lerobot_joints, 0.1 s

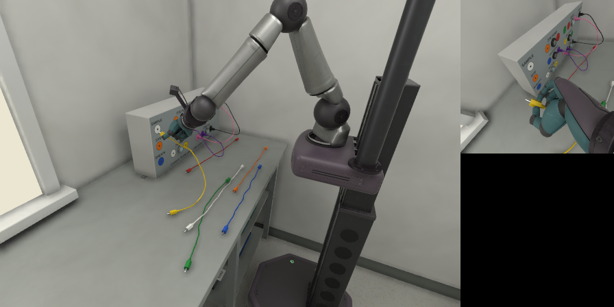R joints -36 36 -2 102 99 -38 11, 605 227 1105, 64 37 -67, 35 -92 -17, 2, tips 18 34 106, 19 58 107, 6 46 62, -11 44 56, -22 42 51. Torso joints 817. Base. Camera 74 862 1455, 34 -82 -45, -92 -40 4
{"j1.pos": -36.2, "j2.pos": 36.1, "j3.pos": -1.8, "j4.pos": 102.3, "j5.pos": 98.8, "j6.pos": -38.2, "j7.pos": 11.1, "grip.pos": 3, "thumb_x.pos": 18.5, "thumb_y.pos": 34.4, "thumb_z.pos": 106.1, "index_x.pos": 18.7, "index_y.pos": 58.1, "index_z.pos": 107.2, "middle_x.pos": 6.5, "middle_y.pos": 45.7, "middle_z.pos": 61.8, "ring_x.pos": -10.5, "ring_y.pos": 43.7, "ring_z.pos": 55.8, "little_x.pos": -22.4, "little_y.pos": 42.5, "little_z.pos": 50.8, "t1.pos": 817.0, "forward.pos": 0.0, "left.pos": 0.0, "turn_left.pos": 0.0}

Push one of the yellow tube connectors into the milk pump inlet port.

{"j1.pos": -37.5, "j2.pos": 25.5, "j3.pos": 1.9, "j4.pos": 103.9, "j5.pos": 107.9, "j6.pos": -46.1, "j7.pos": 4.0, "grip.pos": 0, "thumb_x.pos": 22.5, "thumb_y.pos": 54.4, "thumb_z.pos": 93.1, "index_x.pos": 22.7, "index_y.pos": 40.1, "index_z.pos": 96.2, "middle_x.pos": 6.5, "middle_y.pos": 44.7, "middle_z.pos": 62.8, "ring_x.pos": -10.6, "ring_y.pos": 43.8, "ring_z.pos": 55.8, "little_x.pos": -21.9, "little_y.pos": 42.4, "little_z.pos": 50.9, "t1.pos": 817.0, "forward.pos": 0.1, "left.pos": 0.1, "turn_left.pos": 0.0}
